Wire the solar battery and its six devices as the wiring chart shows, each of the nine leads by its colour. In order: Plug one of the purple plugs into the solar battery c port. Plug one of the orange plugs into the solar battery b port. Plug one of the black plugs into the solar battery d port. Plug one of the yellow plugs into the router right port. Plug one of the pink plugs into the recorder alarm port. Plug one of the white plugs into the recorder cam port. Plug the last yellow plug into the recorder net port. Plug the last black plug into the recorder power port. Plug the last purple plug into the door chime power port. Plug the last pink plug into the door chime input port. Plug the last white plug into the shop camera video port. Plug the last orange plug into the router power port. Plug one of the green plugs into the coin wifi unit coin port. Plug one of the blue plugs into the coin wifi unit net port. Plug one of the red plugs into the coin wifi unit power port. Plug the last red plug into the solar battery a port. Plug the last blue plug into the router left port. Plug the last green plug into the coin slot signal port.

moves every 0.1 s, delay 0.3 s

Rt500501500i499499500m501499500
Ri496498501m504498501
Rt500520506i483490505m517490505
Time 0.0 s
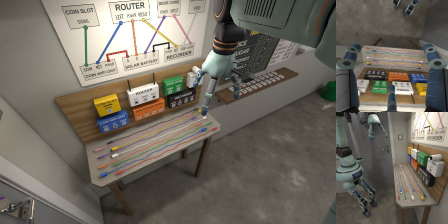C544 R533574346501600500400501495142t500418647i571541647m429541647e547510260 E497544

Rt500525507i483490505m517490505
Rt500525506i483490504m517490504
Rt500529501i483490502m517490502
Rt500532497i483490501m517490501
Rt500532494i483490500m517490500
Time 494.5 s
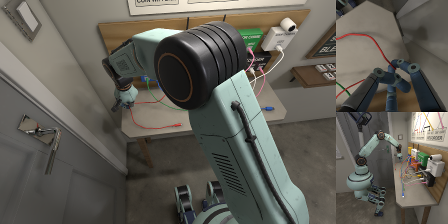C557 R453641349494600506433491574011t500528601i506502645m494502645e509534292 E492557

R502510503
R503512504500501500500
R503513504
R503512503
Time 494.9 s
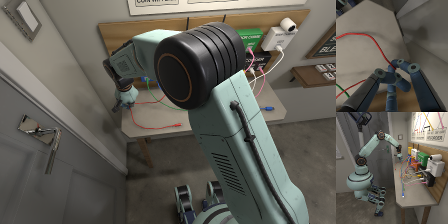C557 R453643349494600506433491573011t500528601i506502645m494502645e509534292 E492557

R502510503t500501501
R501506502
Rt500501502
hold
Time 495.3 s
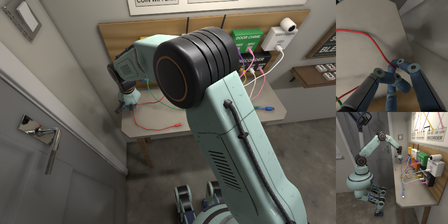C557 R454648351494600506433491574011t500527600i506502645m494502645e508537295 E492557

hold
Rt500499498i507505500m493505500
hold
Ri507505499
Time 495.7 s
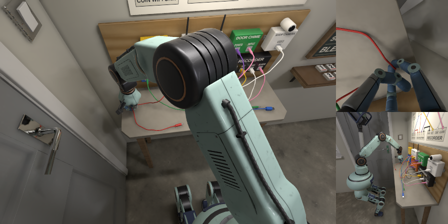C557 R454649351494600506433491574011t500528602i506502645m494502645e508538295 E492557

Ri509505501m491506501
Ri510506501m490506501
Rt500500501i508505502m490506502
Ri505503501m494504501
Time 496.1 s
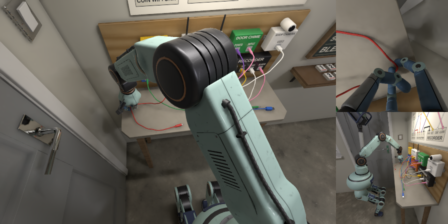C557 R454649351494600506433491574021t500528600i513507645m488507645e508538295 E492557

Rt500501502
hold
hold
hold
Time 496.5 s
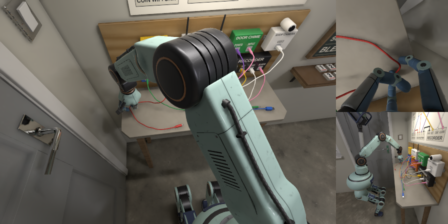C557 R454649351494600506433491574036t500528601i522513647m478513646e508538295 E492557

hold
hold
E500497
E500479
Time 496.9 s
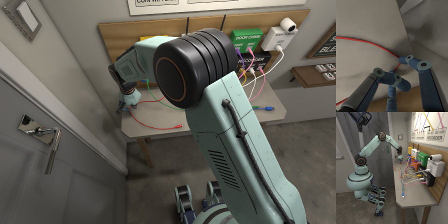C557 R454649351494600506433491574038t500529602i523513647m477513646e508538295 E492557

E500451
E500425
E500417
E500432
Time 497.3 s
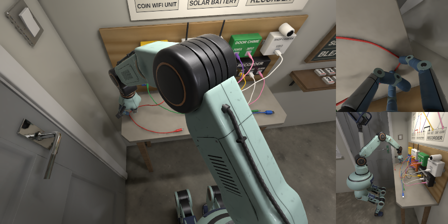C555 R454650350494600506433491574038t500529602i523513647m477513646e508539294 E492555

hold
hold
hold
hold
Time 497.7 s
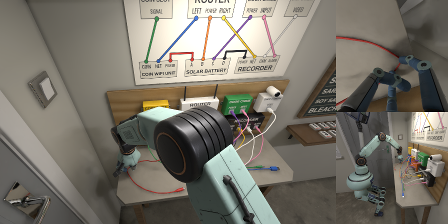C536 R454657345494600506433491574038t500529602i523513647m477513646e508546290 E492536

hold
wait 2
R500492500
R500482499
R502473498500502500500
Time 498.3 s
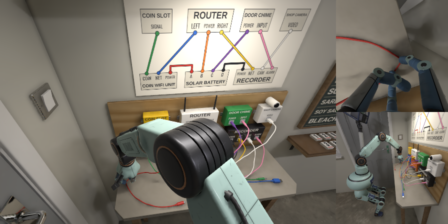C534 R454658345494600506433491574038t500529602i523513647m477513646e508547289 E492534

R503470496500505499500
R507478493500510499500
R510488489500515500500
R512494488499517500500
